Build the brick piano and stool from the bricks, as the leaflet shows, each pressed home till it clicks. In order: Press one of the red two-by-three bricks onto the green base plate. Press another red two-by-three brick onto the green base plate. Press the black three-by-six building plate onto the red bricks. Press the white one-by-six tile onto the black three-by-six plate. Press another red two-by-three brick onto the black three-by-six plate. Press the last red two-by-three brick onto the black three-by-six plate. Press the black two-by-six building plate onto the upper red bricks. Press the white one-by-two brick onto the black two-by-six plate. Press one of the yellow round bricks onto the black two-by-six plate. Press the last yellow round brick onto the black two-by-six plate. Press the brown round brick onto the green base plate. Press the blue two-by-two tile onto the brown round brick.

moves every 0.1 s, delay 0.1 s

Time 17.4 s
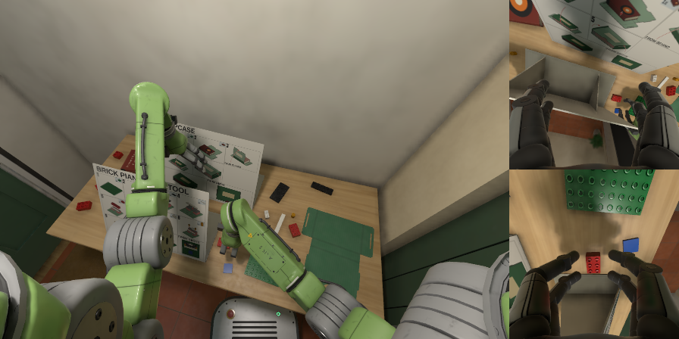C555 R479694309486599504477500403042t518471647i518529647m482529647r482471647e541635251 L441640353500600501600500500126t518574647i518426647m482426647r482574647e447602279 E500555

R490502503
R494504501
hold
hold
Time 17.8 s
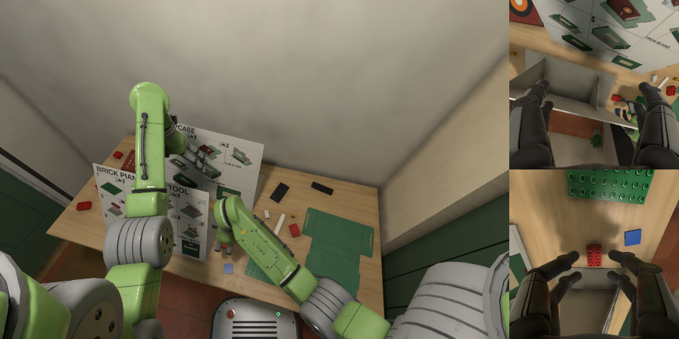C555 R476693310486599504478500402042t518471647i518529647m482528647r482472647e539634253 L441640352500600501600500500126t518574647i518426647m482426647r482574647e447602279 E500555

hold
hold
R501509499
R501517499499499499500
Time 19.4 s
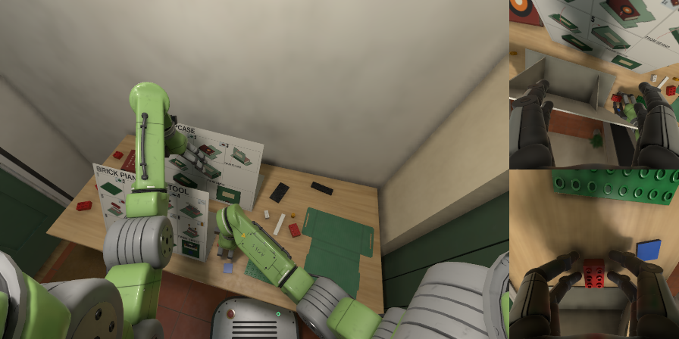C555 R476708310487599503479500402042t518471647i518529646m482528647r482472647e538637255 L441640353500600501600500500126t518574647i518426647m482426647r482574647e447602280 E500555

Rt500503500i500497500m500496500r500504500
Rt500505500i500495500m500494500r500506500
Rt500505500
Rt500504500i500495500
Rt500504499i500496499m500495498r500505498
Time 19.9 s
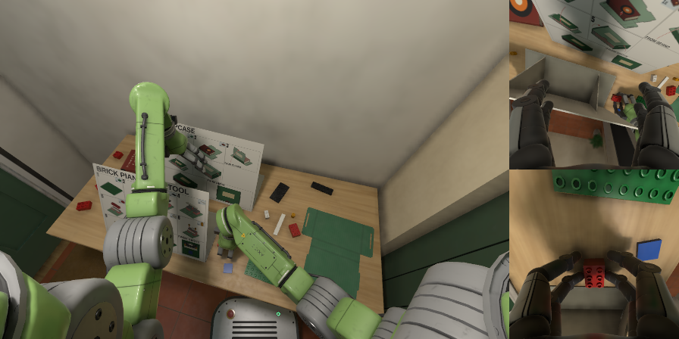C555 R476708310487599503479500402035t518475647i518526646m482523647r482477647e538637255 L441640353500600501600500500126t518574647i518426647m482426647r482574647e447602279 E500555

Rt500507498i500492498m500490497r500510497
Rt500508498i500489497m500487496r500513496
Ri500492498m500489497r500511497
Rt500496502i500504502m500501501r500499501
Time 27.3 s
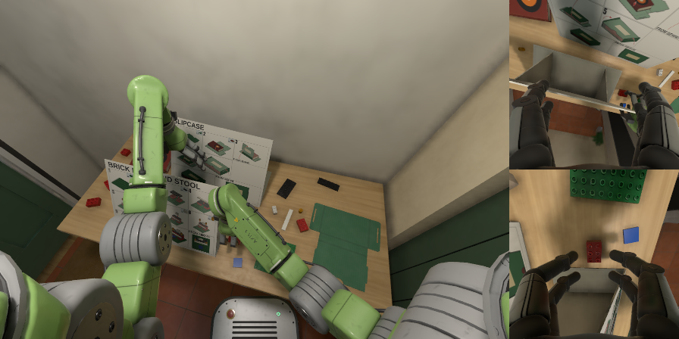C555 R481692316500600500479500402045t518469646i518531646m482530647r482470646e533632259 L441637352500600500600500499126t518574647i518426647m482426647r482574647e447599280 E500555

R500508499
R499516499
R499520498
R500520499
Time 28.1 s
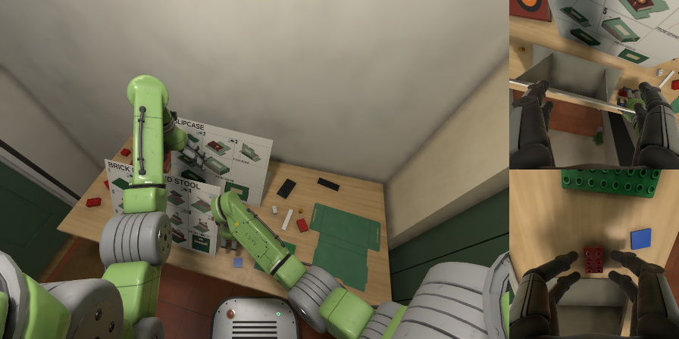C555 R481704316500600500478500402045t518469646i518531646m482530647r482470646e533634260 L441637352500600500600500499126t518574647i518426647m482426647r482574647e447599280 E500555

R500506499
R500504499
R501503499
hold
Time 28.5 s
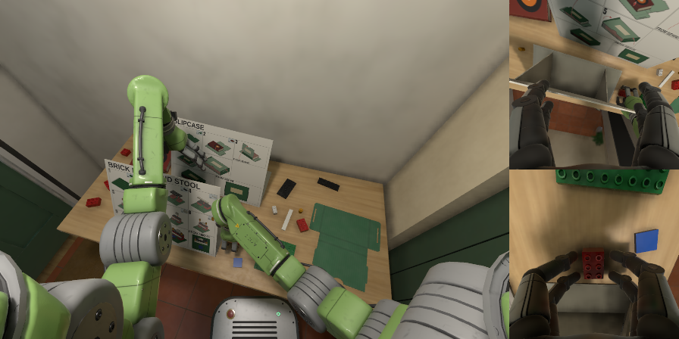C555 R481707315500600500478500402045t518469646i518531646m482530647r482470646e533635260 L441637352500600500600500499126t518574647i518426647m482426647r482574647e447599280 E500555

hold
hold
Rt500504500i500495500m500495500r500504500
hold
Rt500504500m500495500r500504500
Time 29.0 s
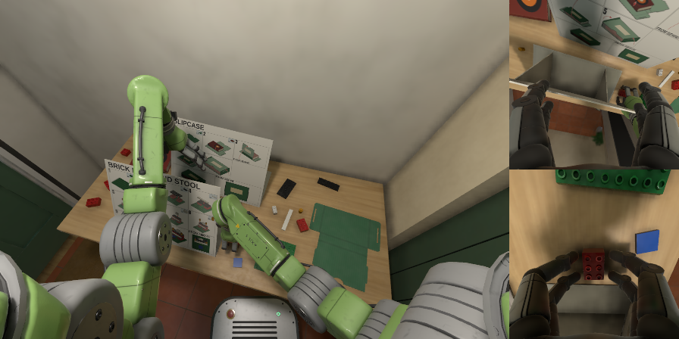C555 R481707315500600500478500402042t518471646i518529646m482529647r482471646e533635260 L441637352500600500600500499126t518574647i518426647m482426647r482574647e447599280 E500555

Rt500504500i500495500m500495500r500504500
Rt500504500i500495500m500495500r500504500
Rt500504500m500495500r500504500
Rt500504500i500495500m500495500r500504500
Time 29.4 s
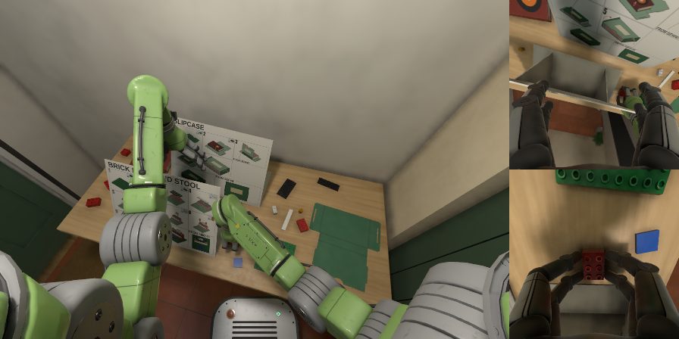C555 R481707315500600500478500402031t518476646i518523646m482523647r482476646e533635260 L441637352500600500600500499126t518574647i518426647m482426647r482574647e447599280 E500555

Rt500499500i500500501m500499500r500504500
Rt500509497i500486495m500486495r500513496
R501500500t500519493i500472488m500472488r500527489
R501498500t500527488i500462480m500462480r500537481
R500494499i500464481
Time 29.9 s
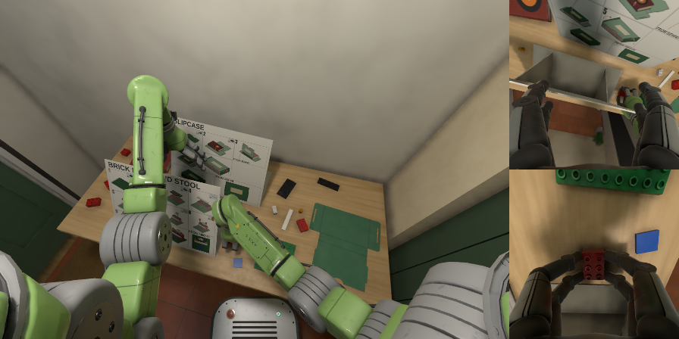C555 R481707315500600500478500402026t518478646i518520646m482520646r482478646e533635260 L441637352500600500600500499126t518574647i518426647m482426647r482574647e447599280 E500555

R500490499
R500485499
R500480499
R500478499
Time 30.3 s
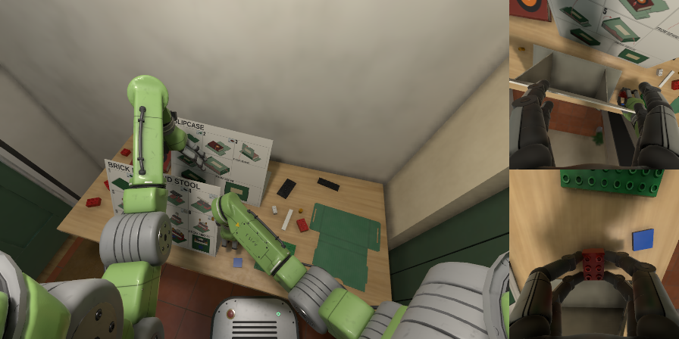C555 R481703315500600500478500402025t518479646i518520646m482520646r482479646e533634259 L441637352500600500600500499126t518574647i518426647m482426647r482574647e447599280 E500555

R500485500
hold
hold
hold
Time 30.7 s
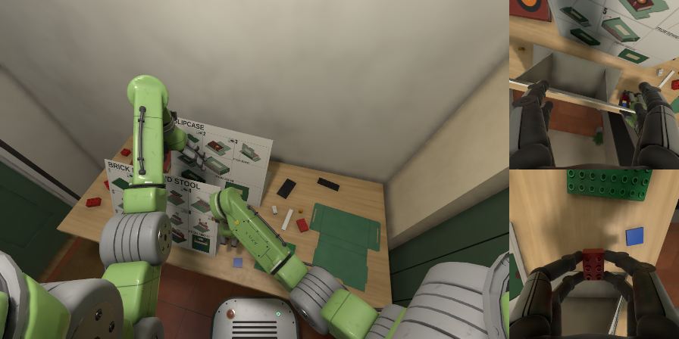C555 R481697316500600500478500402025t518479646i518520646m482520646r482479646e534633259 L441637352500600500600500499126t518574647i518426647m482426647r482574647e447599280 E500555

R507494497
R513489496501501500500
R515491496500508500500
R513496496500515499500
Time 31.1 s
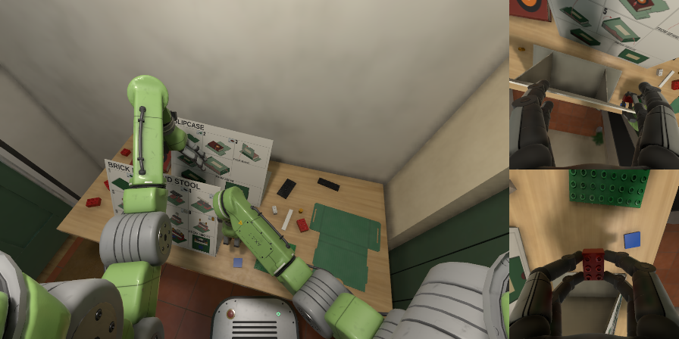C555 R484694315500600501477501403025t518479646i518520646m482520646r482479646e536633258 L441637352500600500600500499126t518574647i518426647m482426647r482574647e447599280 E500555

R513499496500518499500
R512499497500519500500
R513500496500520500500
R512500496500520500500
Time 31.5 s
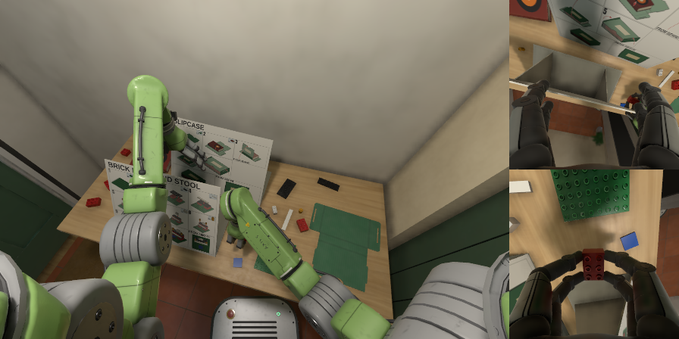C555 R489693314500600500453500412025t518479646i518520646m482520646r482479646e539634255 L441637352500600500600500499126t518574647i518426647m482426647r482574647e447599280 E500555

R513501496500519500500
R513501497500519500500
R513501496500519500500
R512501496500520500500
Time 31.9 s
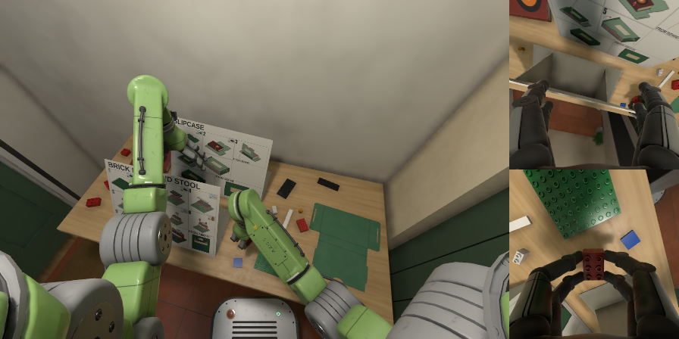C555 R494693312500600501430500429025t518479646i518520646m482520646r482479646e542635252 L441637352500600500600500499126t518574647i518426647m482426647r482574647e447599280 E500555

R512501496500520500500
R513501496500519499500
R513501497500519499500
R512501497500519500500
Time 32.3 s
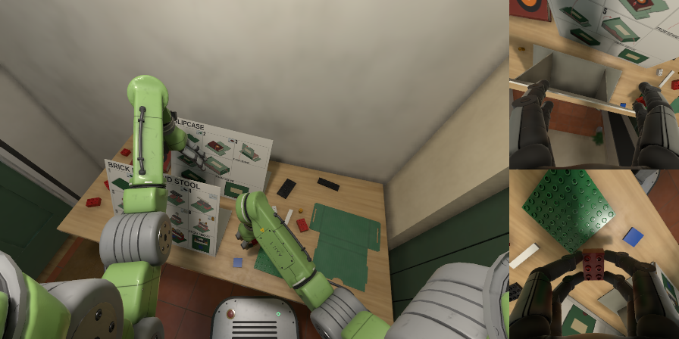C555 R499693311501600501413501451025t518479646i518520646m482520646r482479646e544636249 L441637352500600500600500499126t518574647i518426647m482426647r482574647e447599280 E500555

R512502496500519500500
R512502496500519500500
R513502496500520500500
R513502496500520500500
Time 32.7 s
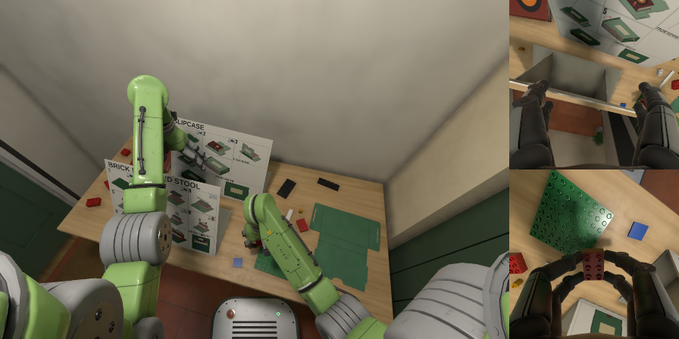C555 R504693310500600501403500477025t518479646i518520646m482520646r482479646e547637246 L441637352500600500600500499126t518574647i518426647m482426647r482574647e447599280 E500555

R512503496500519500500
R512504497500519500500
R512505497500519500500
R511506497500519500500
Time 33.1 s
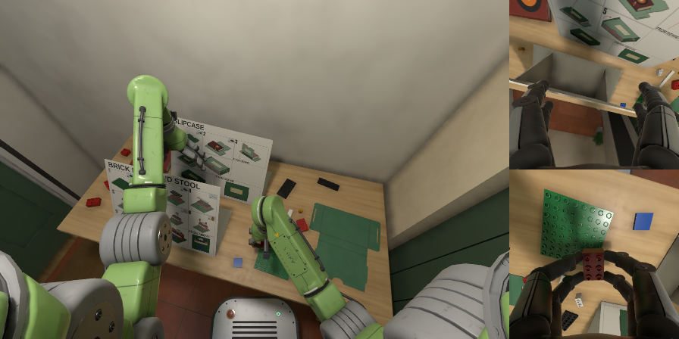C555 R510694309500600500400500505025t518479646i518520646m482520646r482479646e549637243 L441637352500600500600500499126t518574647i518426647m482426647r482574647e447599280 E500555

R510508497500519500500
R508511497500518499500
R505514498500512500500
R502515499
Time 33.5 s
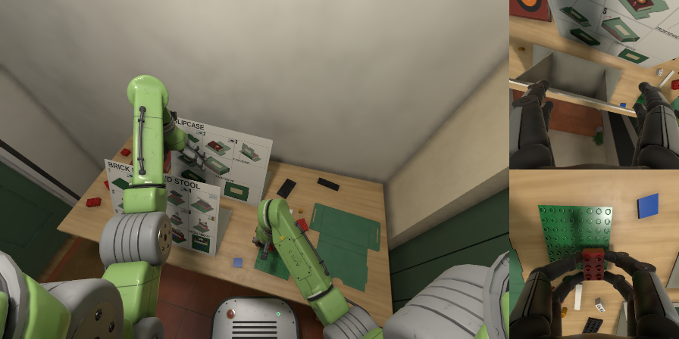C555 R513698308501600500405501530025t518479646i518520646m482520646r482479646e550638241 L441637352500600500600500499126t518574647i518426647m482426647r482574647e447599280 E500555

R501511499
hold
hold
hold
R500504500
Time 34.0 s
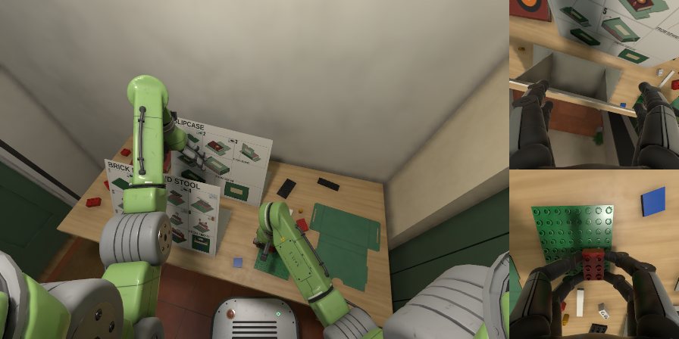C555 R514701308500600500405500532025t518479646i518520646m482520646r482479646e551639240 L441637352500600500600500499126t518574647i518426647m482426647r482574647e447599280 E500555

R500507501
R500508500
R500507500
R500505499
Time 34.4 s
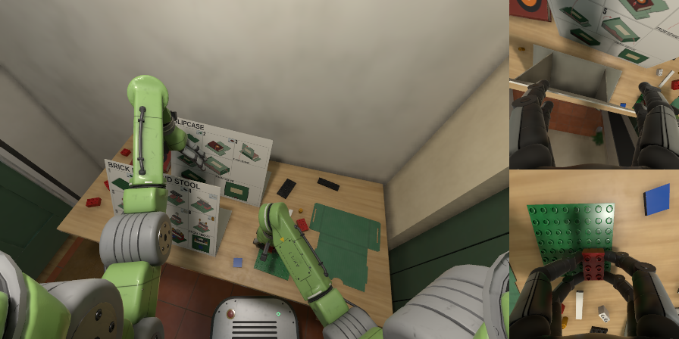C555 R514703308500600500405500532025t518479646i518520646m482520646r482479646e550639241 L441637352500600500600500499126t518574647i518426647m482426647r482574647e447599280 E500555

R500504499
R500503499500501500500
hold
hold
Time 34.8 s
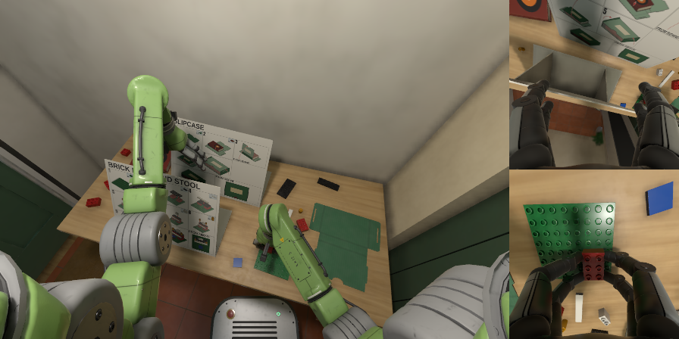C555 R513705308500600500405500533025t518479646i518520646m482520646r482479646e550640241 L441637352500600500600500499126t518574647i518426647m482426647r482574647e447599280 E500555

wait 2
R500502499
R500503500
R500504500
R500504500
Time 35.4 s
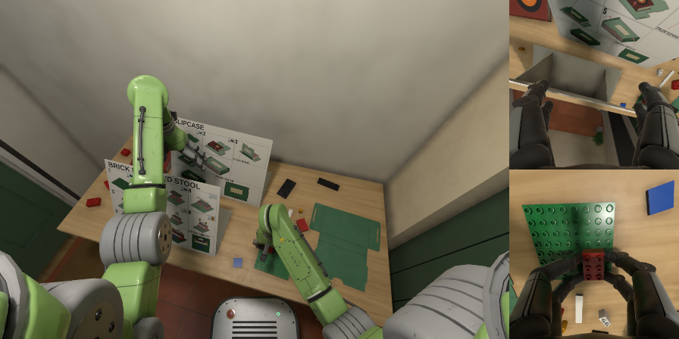C555 R513705308500600500406500533025t518479646i518520646m482520646r482479646e550640241 L441637352500600500600500499126t518574647i518426647m482426647r482574647e447599280 E500555

R500505499
R500506499
R500508499
R501510499500499500500
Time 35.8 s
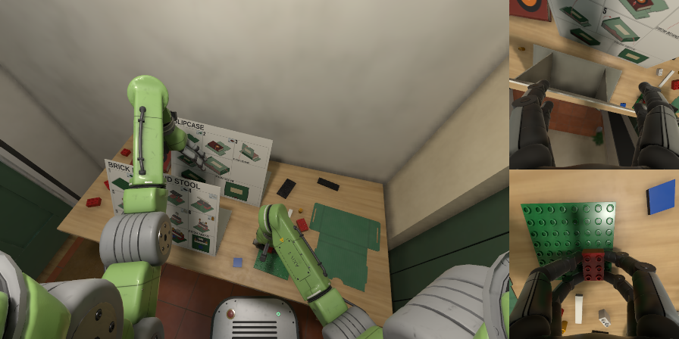C555 R513706308500600500406500533025t518479646i518520646m482519646r482479646e550640241 L441637353500600500600500499126t518574647i518426647m482426647r482574647e447599280 E500555

R501511499i500466482m500465482r500536481
R500511499
R500512499
R501513499
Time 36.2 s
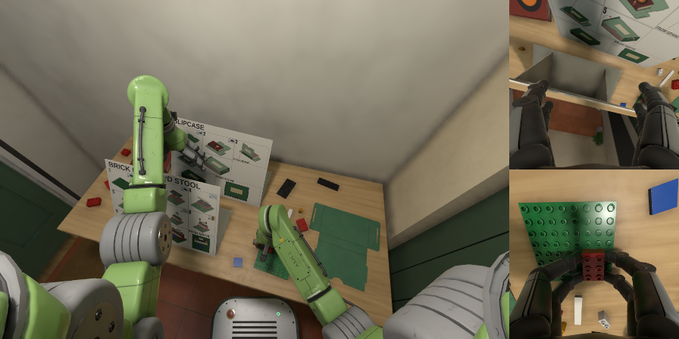C555 R513706309500600501405500532025t518479645i518520645m482519646r482478645e550640242 L441637353500600500600500499126t518574647i518426647m482426647r482574647e447599281 E500555

hold
R501512499
R501509499
R501505499
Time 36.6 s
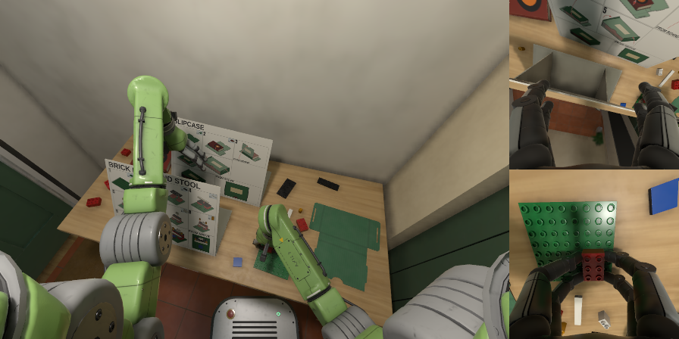C555 R513706309500600500405500532025t518479645i518520645m482519645r482478645e550640242 L441637353500600500600500499126t518574647i518426647m482426647r482574647e447599281 E500555

R501503499
R500501499
hold
hold
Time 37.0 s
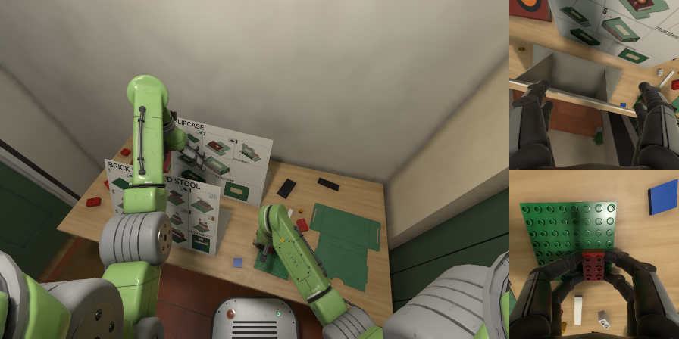C555 R513706308500600500405500532025t518479645i518520645m482519646r482479645e550640241 L441637352500600500600500499126t518574647i518426647m482426647r482574647e447599280 E500555

hold
Rt500513496i500481493m500480493r500519494
Rt500499500i500499500m500499500r500501500
R501501499i500501500m500501500r500499500
Rt500499500i500501500m500501500r500499500
Rt500499500i500501500m500501500r500499500
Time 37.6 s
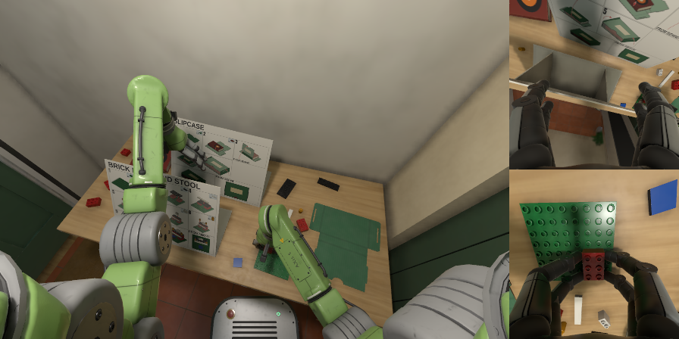C555 R514706308500600500405500532029t518477646i518522646m482522646r482477646e550640241 L441637352500600500600500499126t518574647i518426647m482426647r482574647e447599280 E500555

Rt500498500i500502500m500502500r500498500
Rt500496500i500503500m500503500r500497500
Rt500498500
Rm500503500r500499500
Rt500501500
hold
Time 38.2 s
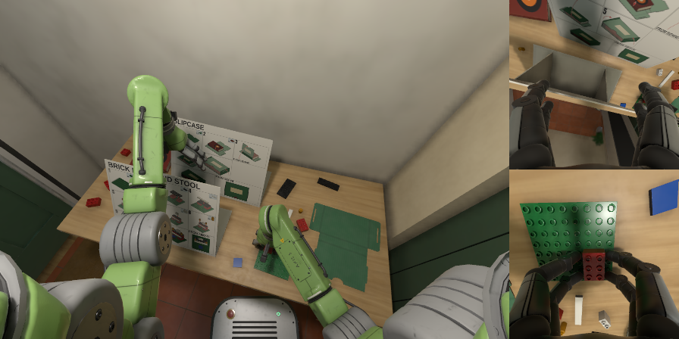C555 R514706308500600500405500532035t518474646i518525646m482525646r482474646e550640241 L441637352500600500600500499126t518574647i518426647m482426647r482574647e447599280 E500555

hold
R500500500
R500499500
R500496500t500499500i500502500m500502500
R500493499t500498500r500499500
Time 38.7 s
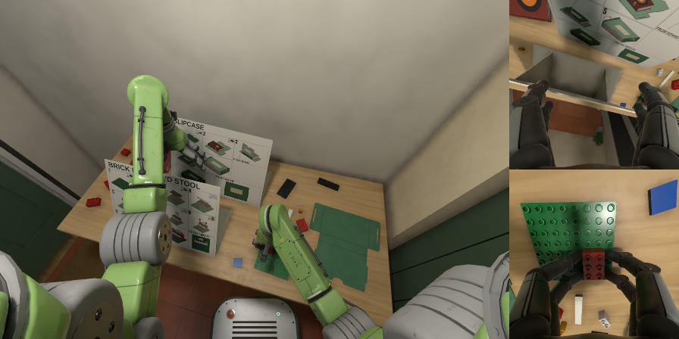C555 R514706308500600500405500532035t518474646i518525646m482526646r482474646e550640241 L441637352500600500600500499126t518574647i518426647m482426647r482574647e447599280 E500555

R500488499i500503500m500502500r500498500
R500483499
R500481499
R500484500t500499501
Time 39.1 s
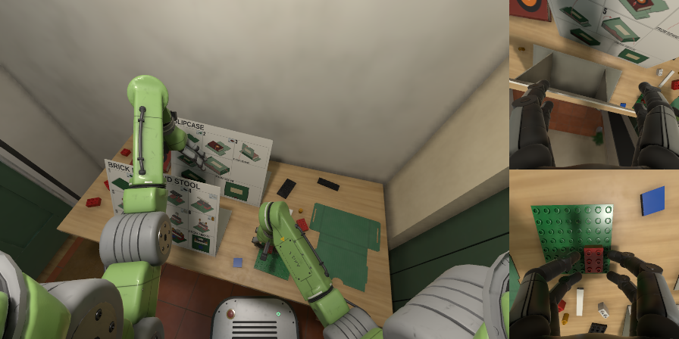C555 R514700308500600500405500532040t518472646i518528646m482528646r482472646e550639240 L441637352500600500600500499126t518574647i518426647m482426647r482574647e447599280 E500555

R500490500
Rm500501500
R500500499
hold
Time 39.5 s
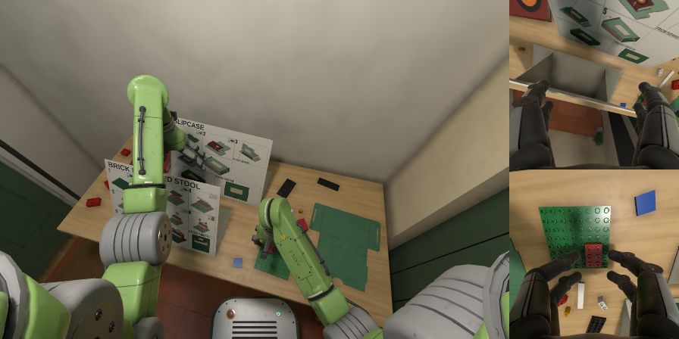C555 R513696308500600500405500532041t518471647i518528646m482528646r482472646e550638241 L441637352500600500600500499126t518574647i518426647m482426647r482574647e447599280 E500555

hold
R505496503t500498500i500502501m500502501r500498501
R511492507500499500500
R519492512500494500500i500502500m500502500
R525496516500488499500r500499500
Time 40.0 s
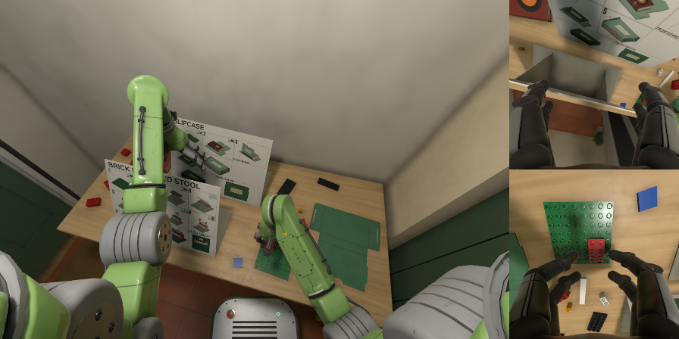C555 R516693310500600500405500531044t518470647i518530647m482530647r482470647e550638241 L441637352500600500600500499126t518574647i518426647m482426647r482574647e447599280 E500555

R528498518500484499500
R529499518500483500500
R529500519500482500500
R529500518501482500500
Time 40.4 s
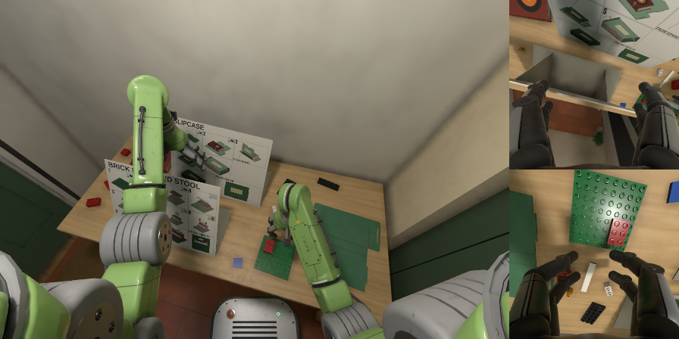C555 R528692318500600500400500509045t518470647i518530646m482531646r482470647e549637244 L441637352500600500600500499126t518574647i518426647m482426647r482574647e447599280 E500555

R529500518501482499500e499494511 Le500501500
R528501518501483499500
R527501518500484499500
R524501515500486499500
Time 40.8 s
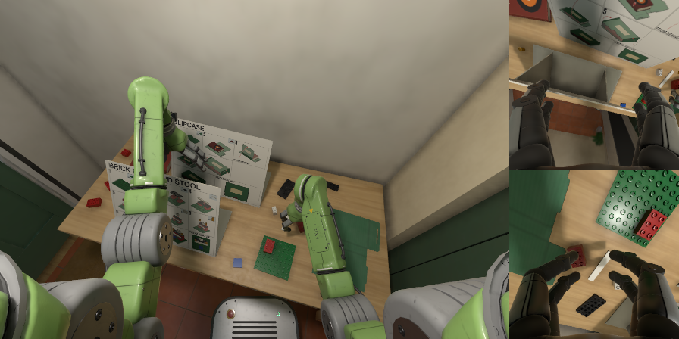C555 R540693325500600500401500483045t518470647i518530646m482531646r482470647e548636248 L441638352500600500600500499126t518574647i518426647m482426647r482574647e447600280 E500555

R519500513
R515500509501497500500
R508500504
hold
